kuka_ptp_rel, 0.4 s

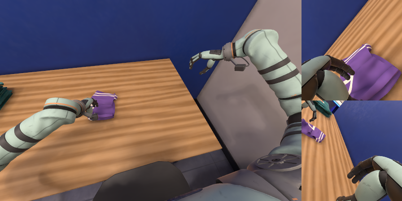R joints 24 74 8 107 124 -81 0, 484 -342 1040, 17 17 -97, 67 71 24, 38, tips 13 14 105, 18 65 105, 3 65 105. L joints 44 51 -40 129 65 -107 93, 464 155 891, 4 0 -100, -99 13 -4, 55, tips 12 -6 104, 18 -73 105, 3 -73 105. Torso joints 224. Base. Head -15 45. Camera 146 -22 1339, 57 -18 -80, -26 -97 4

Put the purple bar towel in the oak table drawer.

R: GRIP(38.0)
L: PTP_REL {A1 -2.54, A2 -1.69, A3 -1.77, A4 -1.59, A5 -6.07, A6 2.61, A7 -0.49}
L: GRIP(53.1)
L: SET_thumb({thumb_x 0.9, thumb_y -1.4, thumb_z 0.0})
L: SET_index({index_x 0.0, index_y 1.2, index_z 0.0})
L: SET_middle({middle_x 0.0, middle_y 1.2, middle_z 0.0})
